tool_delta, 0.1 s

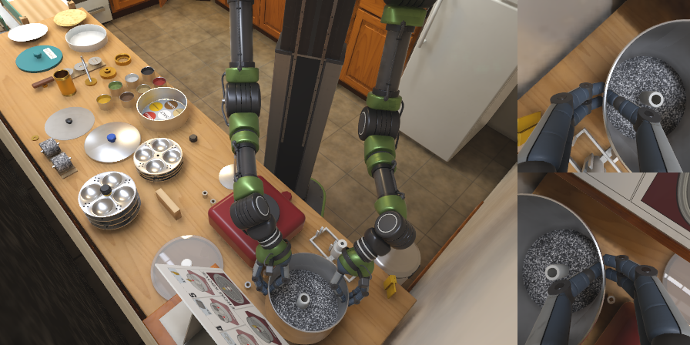R 77 950 347, -6 88 -47, -99 0 12, 0, tips 0 -7 144, 12 6 146, -12 7 146. L 284 951 324, -5 88 -47, -99 0 12, 0, tips 0 8 144, 12 -5 145, -12 -6 146. Base. Camera 1064, 4 79 61, 100 -5 0

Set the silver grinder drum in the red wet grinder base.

R521500454500501500500t500530479i500477487m500475486 L522499456500501500500t500471481i500521488m500523487 B500500500
